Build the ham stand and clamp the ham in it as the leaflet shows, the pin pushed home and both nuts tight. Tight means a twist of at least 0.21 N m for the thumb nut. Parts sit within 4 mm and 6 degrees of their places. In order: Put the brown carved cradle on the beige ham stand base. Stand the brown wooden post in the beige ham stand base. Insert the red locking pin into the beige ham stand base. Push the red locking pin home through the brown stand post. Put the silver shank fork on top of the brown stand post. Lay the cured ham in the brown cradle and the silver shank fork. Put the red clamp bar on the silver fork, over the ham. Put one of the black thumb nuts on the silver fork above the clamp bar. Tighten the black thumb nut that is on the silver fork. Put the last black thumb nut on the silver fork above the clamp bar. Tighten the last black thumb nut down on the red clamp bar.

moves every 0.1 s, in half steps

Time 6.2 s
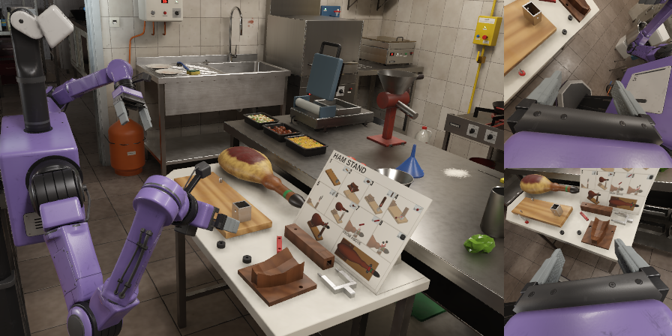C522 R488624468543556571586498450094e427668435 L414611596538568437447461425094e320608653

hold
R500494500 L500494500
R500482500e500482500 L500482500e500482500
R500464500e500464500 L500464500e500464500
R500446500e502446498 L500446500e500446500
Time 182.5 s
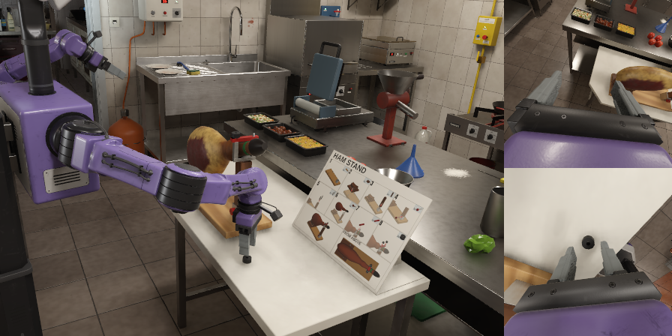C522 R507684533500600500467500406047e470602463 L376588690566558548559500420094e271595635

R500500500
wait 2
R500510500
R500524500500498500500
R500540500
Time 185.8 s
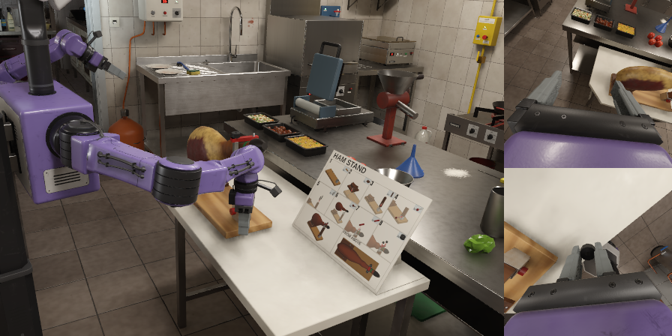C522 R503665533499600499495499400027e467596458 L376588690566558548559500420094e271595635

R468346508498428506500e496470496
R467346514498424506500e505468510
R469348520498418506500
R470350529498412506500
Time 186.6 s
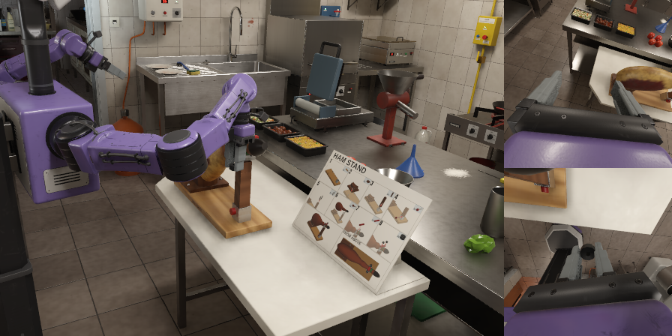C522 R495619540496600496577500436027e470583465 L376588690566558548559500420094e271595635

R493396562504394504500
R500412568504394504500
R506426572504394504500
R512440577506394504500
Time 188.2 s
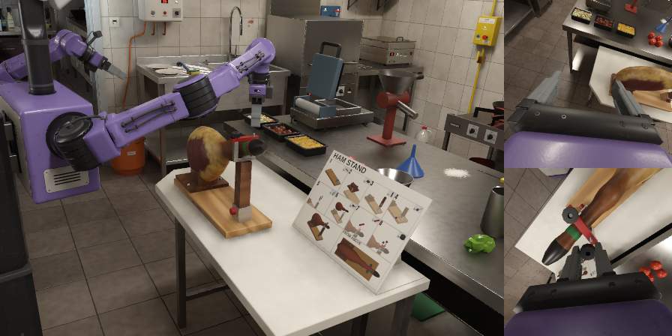C522 R511604589499600500500500600027e471565517 L376588690566558548560500420094e271595635

R513514519502476498500
hold
R502502500
hold
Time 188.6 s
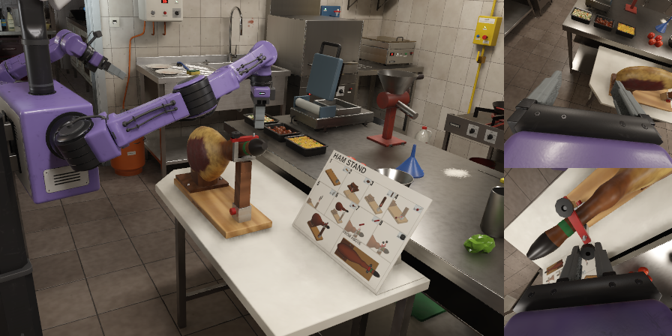C522 R512606591500600501489499599027e470566520 L376588690566558548559500420094e271595635

hold
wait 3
R492504496
R486510493
R481512489
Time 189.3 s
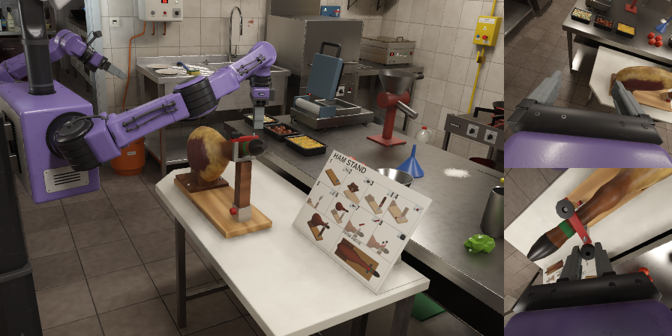C522 R511606591500600500489500599027e471566518 L376588690566558548559500420094e271595635

R479514489
R484512491
R490512495500502500500
R496510498500516502500
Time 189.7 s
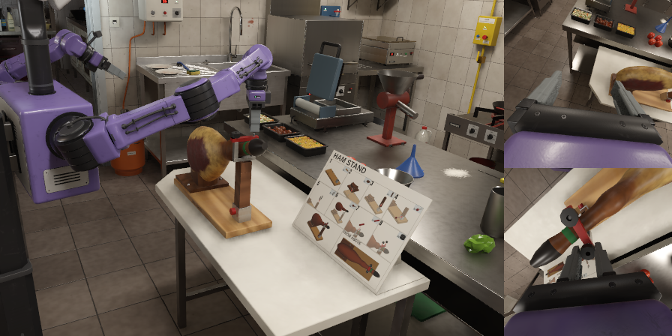C522 R509608589500600501489499599027e472567515 L376588690566558548559500420094e271595635

R500510500500530502500
R500508500500542500500
R500508500500548500500
R500508500500550500500
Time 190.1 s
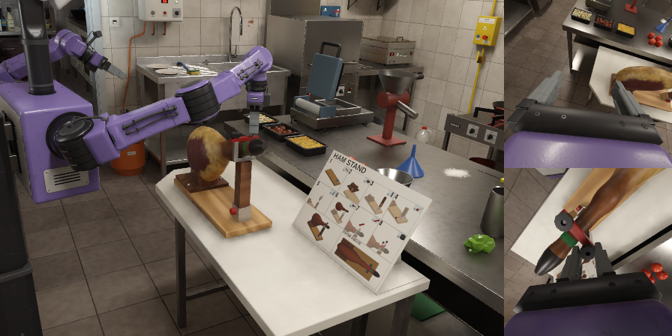C522 R509610589500600501508499600027e472568514 L376588690566558548559500420094e271595635

R500510500500548500500
R500506500500536500500
hold
hold
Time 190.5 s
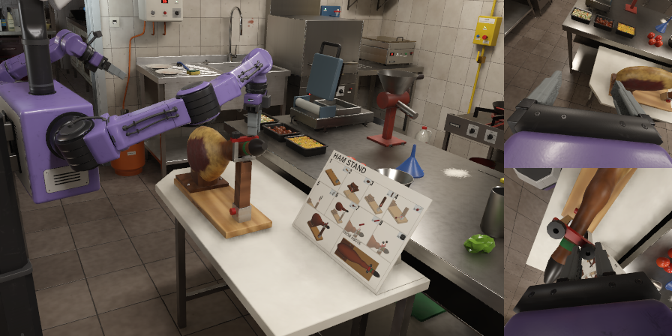C522 R509611589500600500529500596027e473569514 L376588690566558548559500420094e271595635

hold
hold
hold
R500502498500546500500
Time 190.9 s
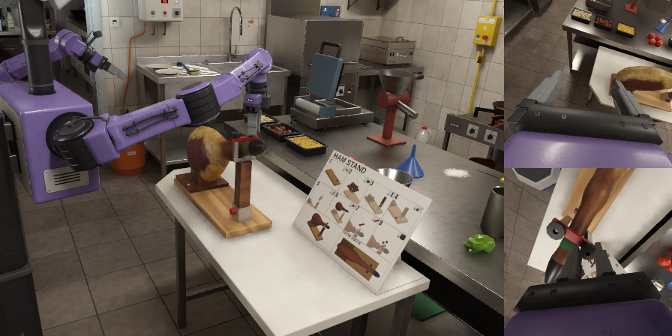C522 R509611589500600501531499595027e473569514 L376588690566558548559500420094e271595635

R500502498500594500500e506516498
R500504498500632500500
R500504498500646500500
R500504500500652500500
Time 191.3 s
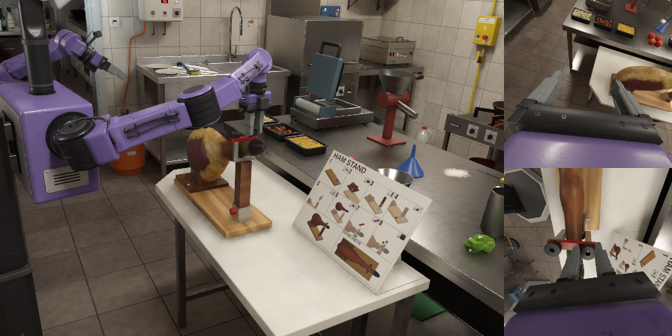C522 R509611589500600500583500555027e473571514 L376588690566558548559500420094e271595635

R500504500500654500500
R500504500500654500500
R500504500502654500500
R500504502500654500500
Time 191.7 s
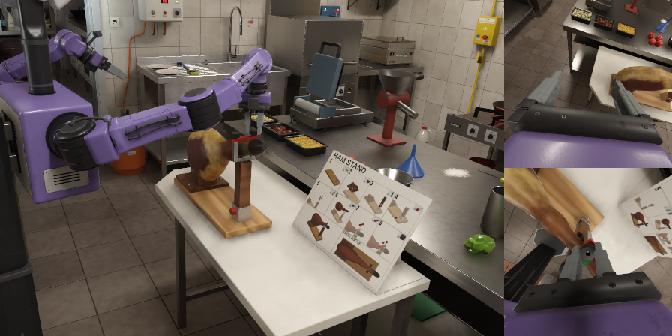C522 R509611589500600501597500475027e474573515 L376588690566558548559500420094e271595635

R500504502500654500500
R498504504500654500500
R498504504500652500500e506524504
R498504504500652500500
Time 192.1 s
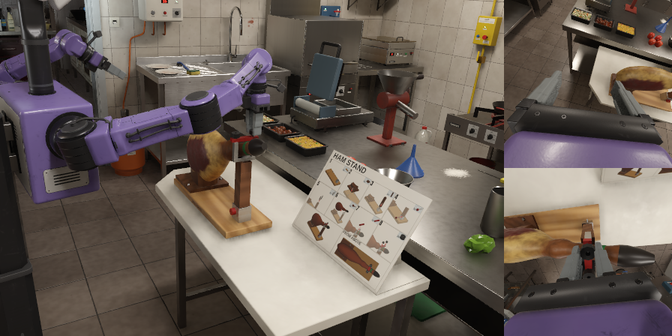C522 R508611590500600501546501411027e474575515 L376588690566558548559500420094e271595635

R498504504500652500500
R498504504500654500500
R498504504500654500500
R498504504500654502500
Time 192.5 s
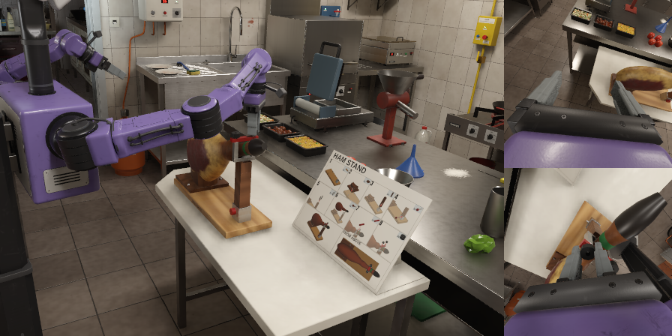C522 R508611590500600500465501406027e475578516 L376588689566558548559500420094e271595635

R498504506500654502500
R496504506502654502500
R496504506502654502500
R496504506502652500500
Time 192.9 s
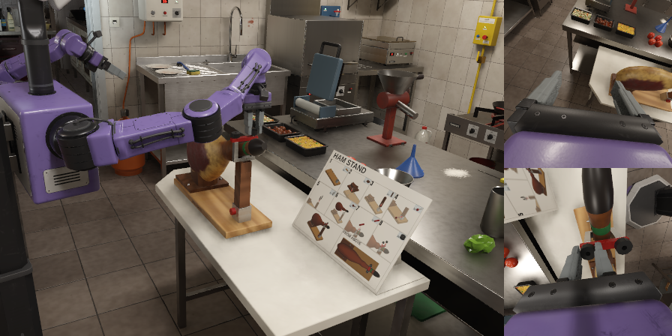C522 R508611590500600500411500454027e475581517 L376588689566558548559500420094e271595635

R498504504502652502500e503528510
R498504504502652502500
R498504504502646502500
R498504502500608502500
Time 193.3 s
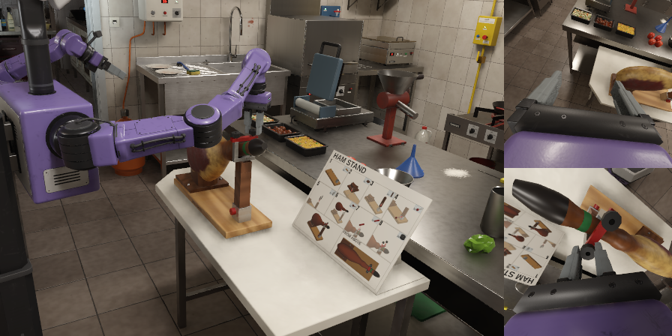C522 R508611590501600500409501542027e475584518 L376588690566558548559500420094e271595635

hold
R496502502500526502500
hold
hold
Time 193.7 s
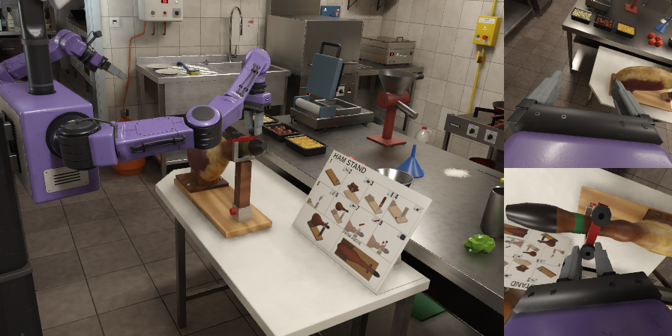C522 R508611590501600500419501558027e475585519 L376588690566558548559500420094e271595635

hold
hold
R498504502502498502517
hold
R498502502
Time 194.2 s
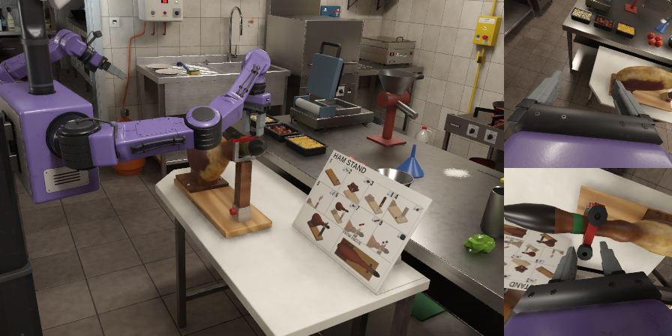C522 R508612591500600501418500558044e476586518 L376588690566558548559500420094e271595635

hold
R500500500500474500500
R500500498500430500500
R500500498500388500500
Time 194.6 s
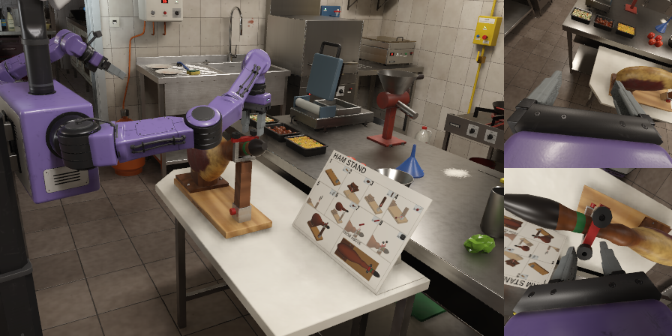C522 R508612591500600501409500541044e476585518 L376588690566558548559500420094e271595635

R500498498500362498500
R500498498500352498500
R500498498500348498500
R502498500500348498500
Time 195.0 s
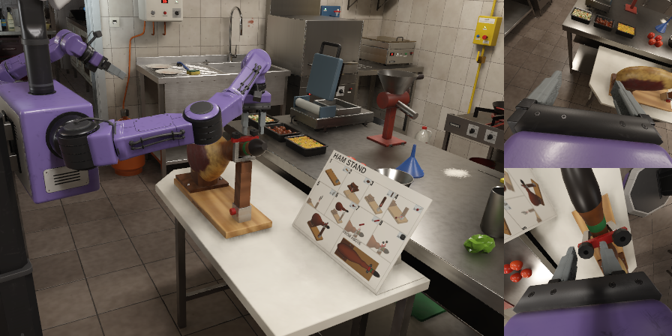C522 R508611590500600501407500463044e476582517 L376588690566558548559500420094e271595635

R502500500500346498500
R502500500500348498500
R500498498500346498500e498484494
R500498498500348498500
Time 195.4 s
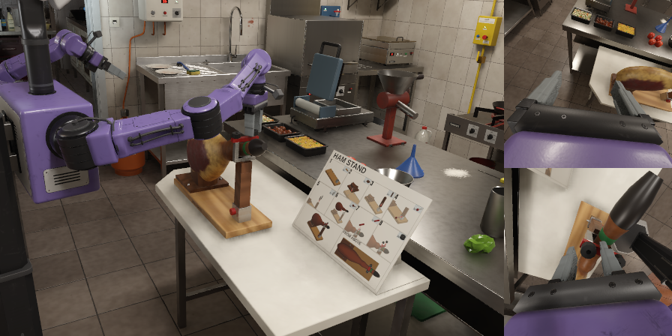C522 R508611590500600501465501406044e475578516 L376588690566558548559500420094e271595635

R500498498500346498500
R500500498500348498500
R500500500500346498500
R500500500500346500500
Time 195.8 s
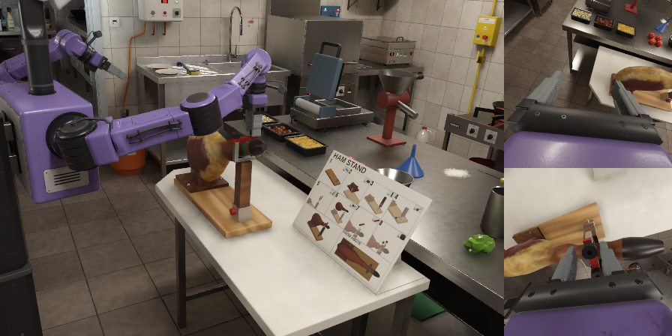C522 R508611590500600501546501411044e475576515 L376588690566558548559500420094e271595635

R500500500498346500500
R500498500500348498500
R500500500500348498500e498490498
R500498500500348498500
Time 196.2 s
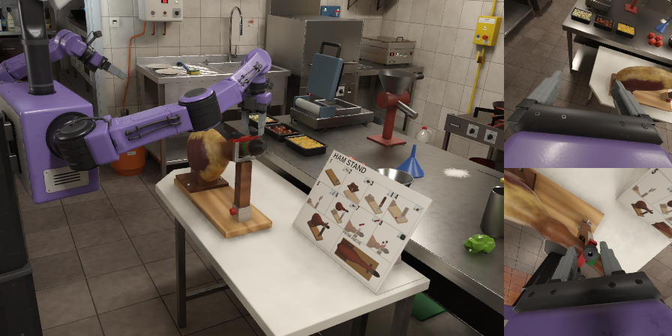C522 R508611590500600501597500474044e474573515 L376588690566558548559500420094e271595635

R500500500500346498500
R500500500500346500500
R500500500500346500500
R500500500500346500500
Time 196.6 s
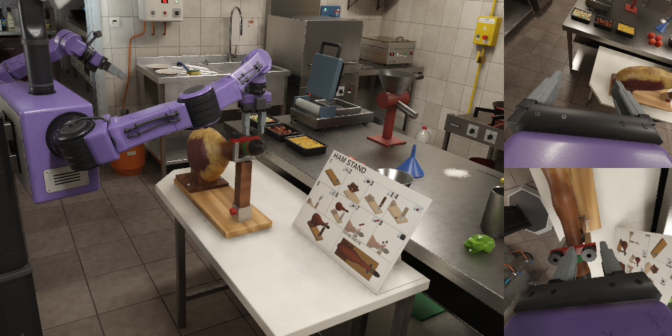C522 R508611590500600501584500555044e473571515 L376588690566558548559500420094e271595635

R500500500500346498500
R500500500500346498500
R500498498500348498500
R500498500500372500500
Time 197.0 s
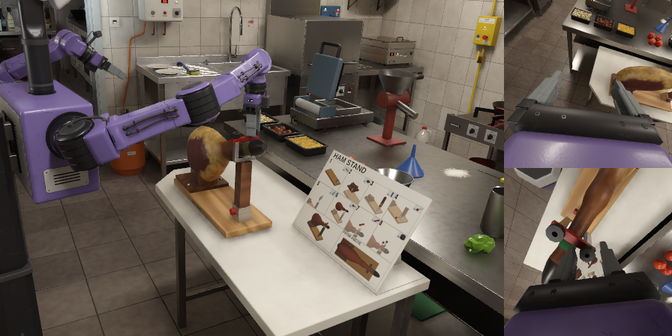C522 R508611590500600501526499597044e473569515 L376588690566558548559500420094e271595635

R500500500500416500500
R500500500
hold
hold
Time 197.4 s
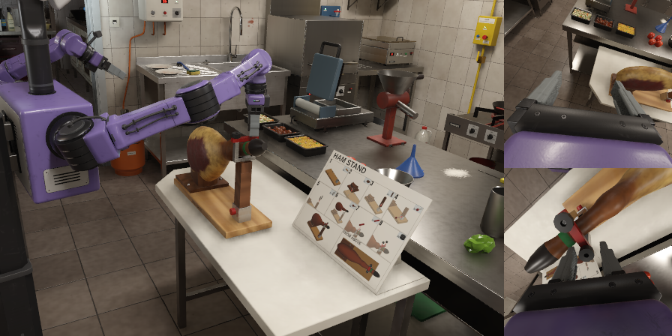C522 R508611590500600501489499599044e472568515 L376588690566558548559500420094e271595635

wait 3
R502498498
R504498496500500500460
R504498494500500500460
R502500496500500500468
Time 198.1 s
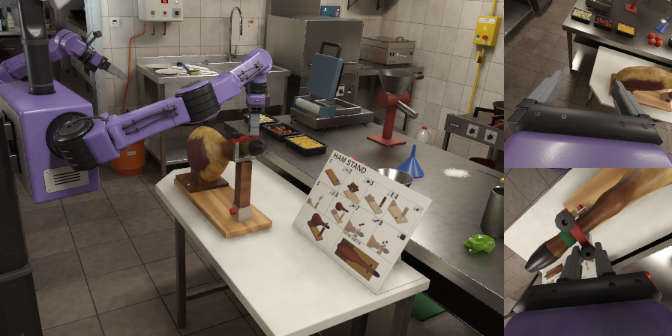C522 R509611590500600501489499599026e472568514 L376588690566558548559500420094e271595635

hold
R500500498498508500500
R500500498498546500500e502510502
R500500500498592500500
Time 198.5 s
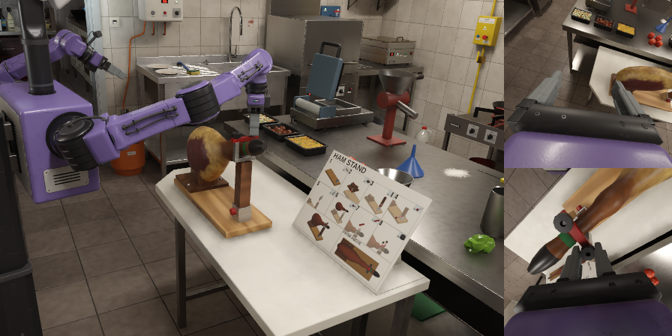C522 R509611590500600501500499600026e473568514 L376588690566558548559500420094e271595635

R500500500498628500500
R500500502500646500500
R498500502500650500500
R498500502500652502500
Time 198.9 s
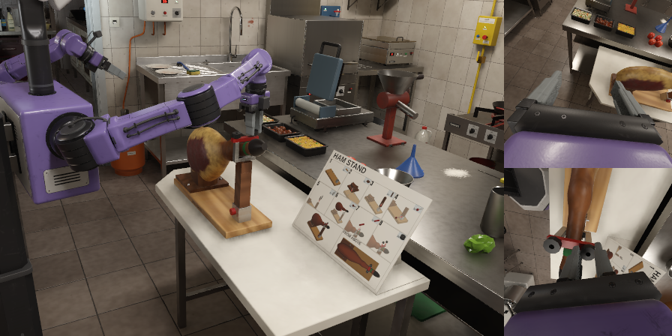C522 R509611590500600501570499571026e473570515 L376588690566558548559500420094e271595635

R498500502500652502500
R498500502500654502500
R496500504500654502500
R496500504500654502500e504520502
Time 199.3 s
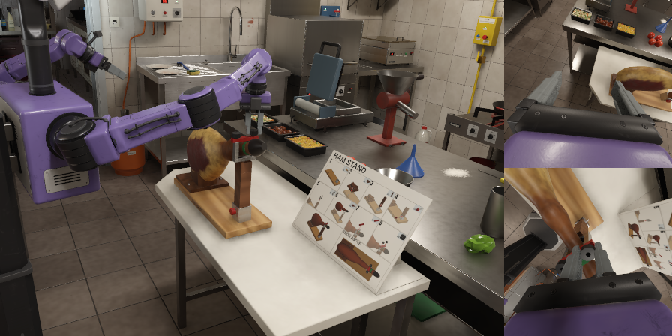C522 R509611590500600500600500496026e473572515 L376588690566558548559500420094e271595635

R496500504502654502500
R496500504502654502500
R496500504502654502500
R494500506502652502500
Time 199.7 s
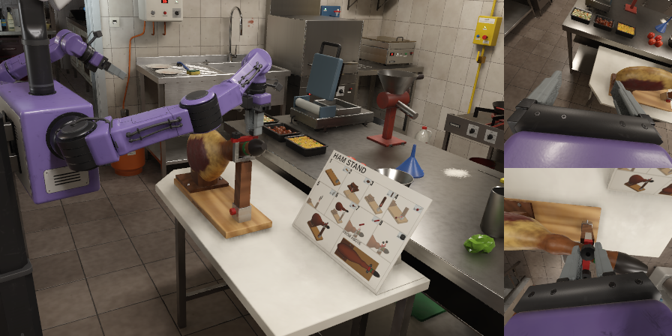C522 R509611590501600500564500423026e474574516 L376588690566558548559500420094e271595635

R494500506502652502500
R494500504502652502500
R496500504502654502500
R496502504502654502500
